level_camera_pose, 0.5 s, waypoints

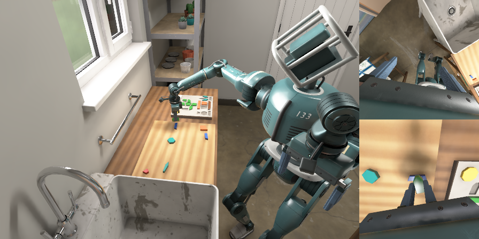R -49 809 1152, 0 100 0, -10 0 100, 23. L 285 437 330, 0 100 0, -52 0 86, 110. Base. Camera 887, -2 58 81, 100 3 0
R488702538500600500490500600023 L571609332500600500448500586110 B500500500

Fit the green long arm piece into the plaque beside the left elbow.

R500702572500600500508500600000
